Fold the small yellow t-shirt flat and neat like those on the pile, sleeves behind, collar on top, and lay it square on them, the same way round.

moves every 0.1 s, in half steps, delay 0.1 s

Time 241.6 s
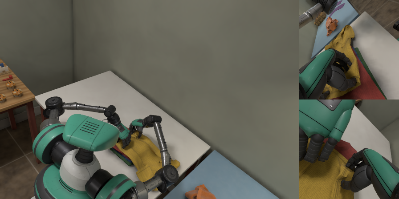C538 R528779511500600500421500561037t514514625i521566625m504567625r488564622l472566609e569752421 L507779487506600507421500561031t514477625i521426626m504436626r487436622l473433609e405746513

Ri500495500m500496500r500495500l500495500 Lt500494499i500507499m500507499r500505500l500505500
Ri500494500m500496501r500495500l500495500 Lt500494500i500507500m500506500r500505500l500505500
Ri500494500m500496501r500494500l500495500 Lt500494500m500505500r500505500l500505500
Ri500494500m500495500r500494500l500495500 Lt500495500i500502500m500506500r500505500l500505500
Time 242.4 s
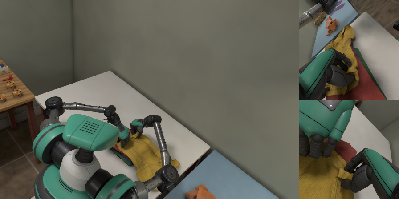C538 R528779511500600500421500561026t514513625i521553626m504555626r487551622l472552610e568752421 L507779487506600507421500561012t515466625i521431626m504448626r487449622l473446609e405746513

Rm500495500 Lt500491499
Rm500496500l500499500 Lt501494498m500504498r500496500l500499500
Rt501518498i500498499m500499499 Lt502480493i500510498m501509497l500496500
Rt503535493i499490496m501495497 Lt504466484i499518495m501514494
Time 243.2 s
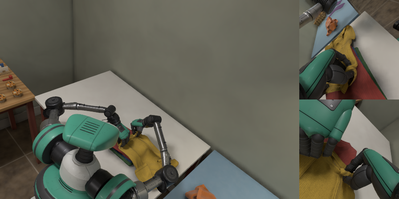C538 R528779511500600500421500561004t515528624i521545624m504547624r487547621l472549609e569752421 L507779487506600507421500561000t517457623i520438624m503448627r487448622l472446610e406746513

Rt506543480
Lt503464478
hold
Rt506543479
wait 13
R500500500 L498502498
R502494500 L498496498
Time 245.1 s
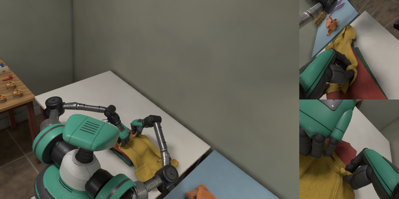C538 R528779511500600500421500561003t515528624i521546624m504547625r487548621l472549609e569752421 L507779487506600508421500561000t518456623i520439624m505447628r487449622l473447610e406746513

R502490500 L500490498
R502486500 L500486498
R500486498 L500484498
R500486498 L502482498
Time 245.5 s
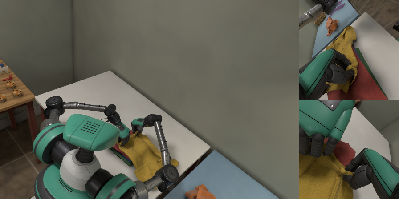C538 R528777511500600500421500561003t515529624i521546624m504547625r487548621l472549609e569751421 L507777487505600507421500561000t518455623i520438624m505447628r487449622l473447610e406745513

R500488500 L502486498
hold
R500498500
hold
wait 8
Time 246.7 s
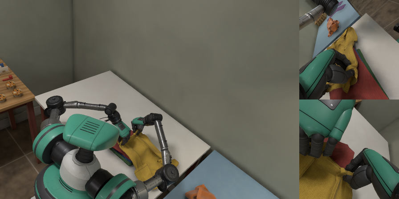C538 R528775511500600500421500561003t515529624i521546624m504547625r487548621l472549609e569750421 L508775487505600507421500561000t518455623i520438624m505447628r487449622l473447610e407745513

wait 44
Ri497479488
hold
hold
hold
hold
hold
hold
hold
hold
hold
hold
hold
hold
hold
hold
hold
hold
hold
hold
hold
hold
hold
hold
hold
hold
hold
hold
hold
R504488496 L502490496498500498500
R508474492 L506478494
R512464490 L508470492498500496500
R514462490e508478496 L510468488496500496500e508486504
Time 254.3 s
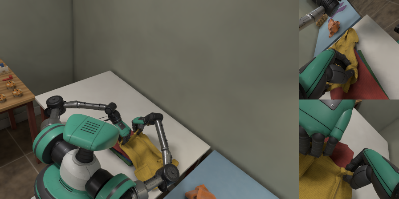C538 R529772510500600500421500561003t515529624i521547624m504547625r487548621l472549609e569749421 L508773486506600506421501561000t518455623i520438624m505447628r487449622l473447610e407744513

R514462488e510476494 L512466486496500496500
R518460486 L516464486496500494500
R520458482 L518464484496500494500
R522456480 L520462482496500494500
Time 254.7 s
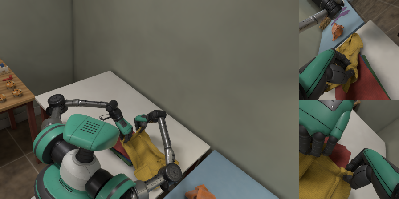C538 R532764508500600500421500561003t515529624i521547624m504547625r487548621l472549609e571745419 L511766483510599504421505561000t518455623i520438624m505447628r487449622l473447610e410742514

R526458480 L522462480496500494500
R530460478 L524462480496500494500
R532462476500500502500 L526462478496500494500
R534462472502500502500 L528462474496500496500
